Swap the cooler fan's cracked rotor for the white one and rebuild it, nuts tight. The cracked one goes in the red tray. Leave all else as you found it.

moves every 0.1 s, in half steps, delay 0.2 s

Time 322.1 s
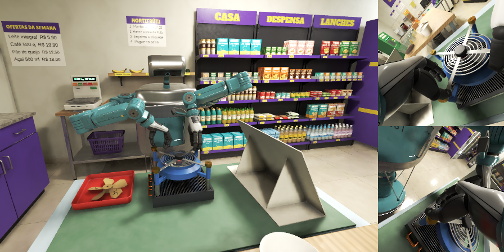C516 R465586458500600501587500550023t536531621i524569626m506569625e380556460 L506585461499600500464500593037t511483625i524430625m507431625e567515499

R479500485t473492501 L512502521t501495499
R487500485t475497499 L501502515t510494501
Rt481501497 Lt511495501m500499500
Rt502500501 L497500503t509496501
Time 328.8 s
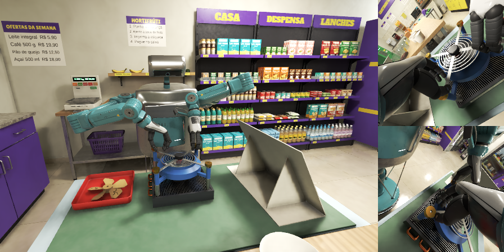C516 R464586455500600500590500543027t509527623i524569626m507569625e377555461 L507586462499600500474500596025t522471622i525431625m505431625e569516501

R483500503t506498501 L506500520t493505501
R491500496502498502500t504500500 L500500510t494502500
R497500497t502502500 Lt497499500
R500500500500500500500t501502500 Lm501500500
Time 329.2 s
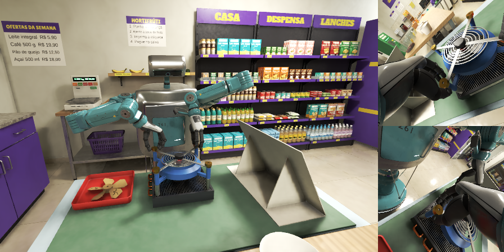C516 R459586456500600500586500550032t514522625i524569626m507569625e375556462 L509586467500600500465500594032t517478624i525431625m505431625e569514501

Li499499500
hold
hold
Lt500499501m500499500
hold
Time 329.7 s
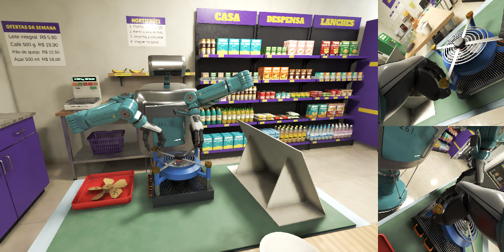C516 R459586456500600500586500550030t515524625i524569626m507569625e375556462 L509586467500600500465500594031t515476624i524430625m506431625e569514501

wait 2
R508500520
R516498538
R525498538e514494493 L500500500
R533500526e523492489
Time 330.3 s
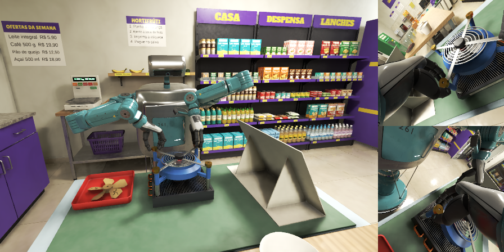C516 R460586459500600500586500550032t515522625i524569626m507569625e375556462 L509586467500600500465500594030t515476625i524430625m506430625e569514501

R538500504t499507499
R538500486t497507498
R526500467t494507498
R509500457t489507498
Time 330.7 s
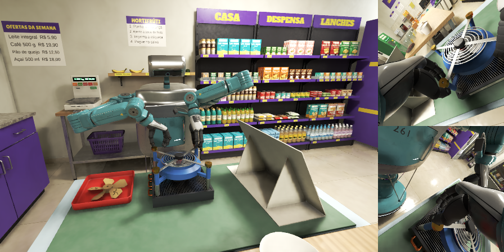C516 R466586463499600501587500550034t522520625i524569626m507569625e381555459 L508585467500600500465500594030t515476625i524430625m506430625e568514501

R486502458t489499500
R469502473t492495501
R460502494t496493502
R463502508t500491502
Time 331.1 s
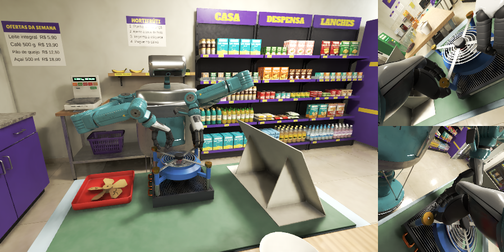C516 R467585456500600500586500550022t512532622i524569626m507569625e381555459 L509586467500600500465500594030t515476625i524430625m506430625e569514501

R472500508t504492502
R479500502t508495501
R488500497t507498501
Rt504501500
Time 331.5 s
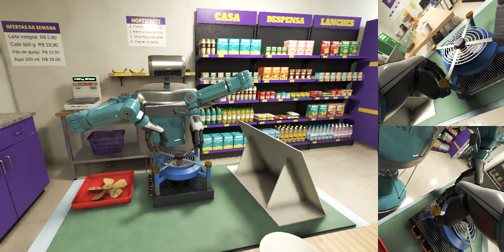C516 R460585457500600500586500550031t510523624i524569626m507569625e375556461 L509586467500600500465500594030t515476625i524430625m506430625e569514501

Rt502502500
Rt501503500
Rt500502500
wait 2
Rt500505500i500494500m500495500 Lt500494500i500505500m500505500
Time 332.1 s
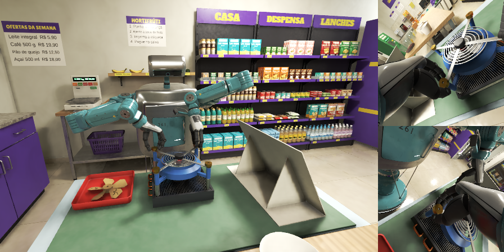C516 R459586456500600500586500550030t515524625i524569626m507569625e375556462 L509586467500600500465500594030t515476625i524430625m506430625e569514501

L498500498
R500500502498500502500t500505500i500494500m500495500 L498500498500500502500t500494500i500505500m500505500
Rt500502500i500498500m500499500 Lt500499500i500506500m500501500
R500500500500500500500t501514496i499492498m500494498 Lt500499499i500503500
Rt503528490i497486495m499488495 Lt501484495i499506498m500507497
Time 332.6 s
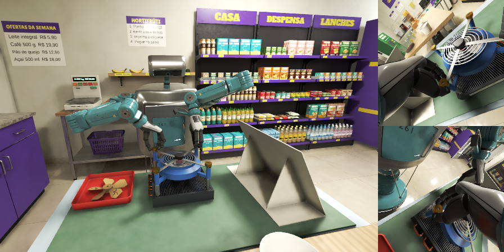C516 R460585456499600499586501550023t515527625i524565626m507565626e375555462 L509586466499600500465500594022t515472625i524436626m506434626e569515501

Rt504536484i497482493m499484492 Lt503473491i498510496m499512495
R500500500500504500500t504534485 L500500500500504500500t503472490i498512496m499513495
R502500498500526500500t504535484i497481493m499483492 L500500500500528500500
R502500498500548500500t503532487i497483494m499484493 L500500500500550500500i498512496
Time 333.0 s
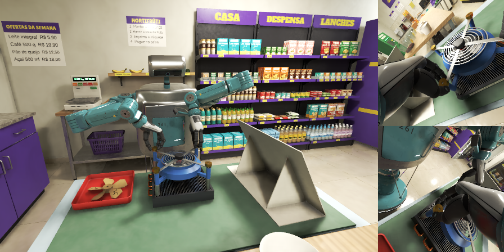C516 R459586456499600500587501549018t516530624i525563625m506565625e375555462 L508586466499600500466500594019t515470624i524437625m506436625e569515501

R502498500498546500500t503526490i497487496m500486495 L500500500500546500500t503470488i498513495m500514494
R502498498498532498500t505530488i496485495m500485494 L500500498500532500500
R500500498500524498500t508533486i496484494m500483493e486490507 L500500498500524500500t502474491i498512496m500512495
R500500498500524500500t509535484i496483493m499483492 L500498498500522500500t502472490i498512496m500512495e515498517
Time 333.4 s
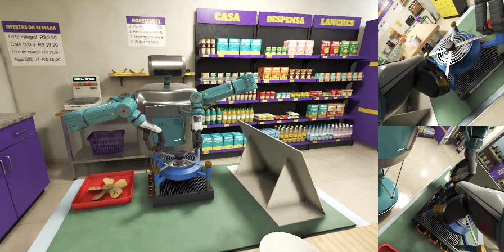C516 R459586457500600499597501523018t512530624i525562625m506564625e370555464 L508586467500600500496500600018t515470624i524437625m505436625e577518507

R500500498500524500500 L500498500500522500500t503469487i498514495m500514494
R500500498500526500500 L500500500500524502500t503465485i497516494m500515493
R500500498500540500500 L500500498500540502500t503464484i497517494m500516493
R500498498500552500500 L500498498500552500500
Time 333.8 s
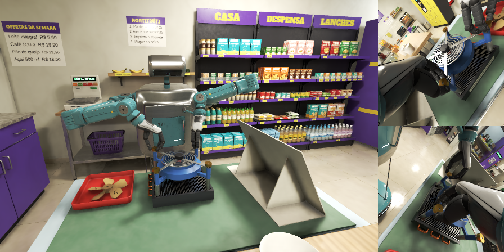C516 R459586457499600500600501505017t512530624i525562625m506564625e367553466 L508586467500600500513500599018t516470625i524437625m505436625e581519510

R500498498498538500500 L498498498498536500500t502464484
Rt511534484i495482493 Lt500467486i498516494m501514494
Lt500466485i498517494
Lt500464484m500515493
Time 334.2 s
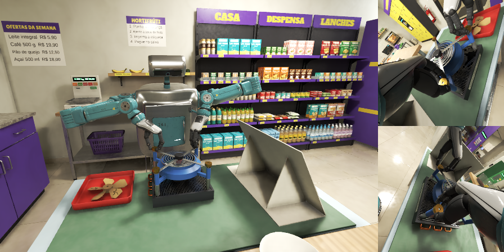C516 R459586457499600499598500480017t511530624i525562625m506564625e365552467 L509586467500600500537500593018t518470625i523437625m505437625e585521515

R501500496500506500500 L498500500500506500500e503494505
R500500498500528500500 L498500500500534500500e510490519
R500500498500554500500t511535484 L500500498502562500500
R500498498500562500500 L500500498500570500500
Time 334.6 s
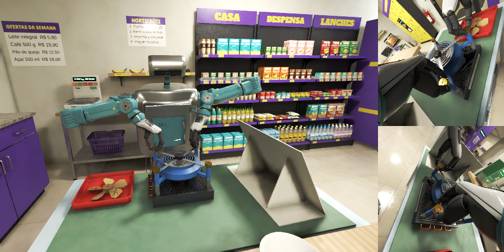C516 R460586457500600499596500472018t512530624i524562625m506564625e365552467 L509586467500600500546500589018t517470625i524437625m505437625e586520516

R500498498500542500500 L498498498498546502500
L498498498t498465484i497518493
L498498498500504500500
Rt513535484
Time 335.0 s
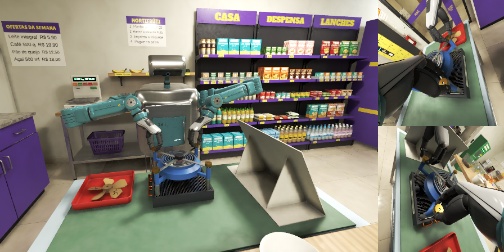C516 R460586457500600500584500445018t512530624i524562625m506564625e367551465 L509586466500600499572501569018t519470625i524437625m505438625e588522519

hold
Rt510527490i498486495m500487495 Lt497472489i498513495m500511495
R498500498t503510498i499495499m500495499 L498500500t498490498i499505499m500504499
R498502500t499500500i500501500m500501500 L498502500t500501500i500499500m500499500
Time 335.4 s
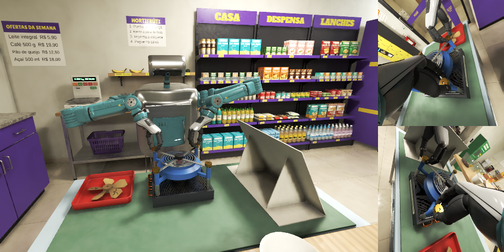C516 R460586457500600499584500446019t512529624i524562626m506564625e367551465 L509586466500600500573501569019t519471625i524436625m505438625e588522519

R498502500t500499500i499501500 Lt500501500i500499500m500499500
R498500500t500499499i499502499m500502499 L500500500502498500500t499501500i500498500m500498500
Rt501498500i499502500 L500500500502488500500t499501500i500498500m500497500
R500500500t501494500i500505500m500505500 L500500500500476500500t499505499i500495500m500494500
Rt502490500i500511499m500511500 L498500500500472500500t497504499i500497500m501495500
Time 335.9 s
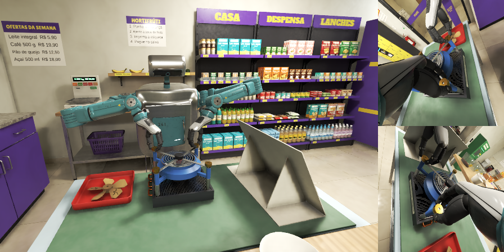C516 R460586457499600500584500445024t511527624i523566625m506567625e367551465 L509586466499600500570500571024t519473625i524434626m505435625e588522519

R500502500t502492500i500510499m500508500 L498500500500470500500t497502499m501498500
Rt502496500i500505500m500503500 L500500500500470500500t497500500m501500500e488488491
R500498500t502499500 L500500502500466498500t498499500m501500500
R500476500 L500500502500444498500
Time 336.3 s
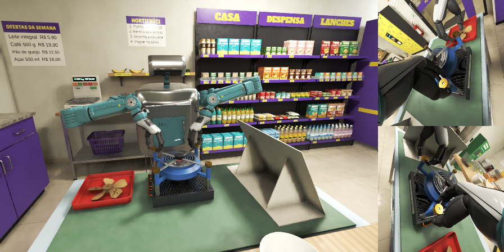C516 R460586457499600500584500445042t514518624i524576625m506576625e367551465 L508586466499600500553500585031t516477624i524431626m506431625e586520517

R500456500 L498500502500428500500
R500456502 L498498500500448502500
R500468502 L500500500500480500500
R502484500 L500500500
